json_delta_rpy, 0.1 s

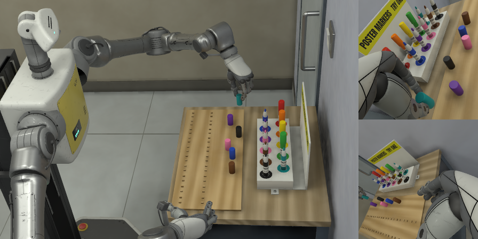R 521 -345 177, -27 91 -32, 93 16 -34, 104, tips 9 -10 133, 25 112 135, 6 113 135, -11 113 131. L 649 254 100, 0 0 -100, -70 71 0, 7, tips 16 -33 135, 17 -67 136, 7 -47 78, -10 -43 69. Base. Camera 708 -1314 1269, -14 77 -63, 99 10 -10

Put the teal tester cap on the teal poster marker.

{"left": {"position": {"x": 7.7, "y": -17.0, "z": 15.3}, "grip": 0.03}}
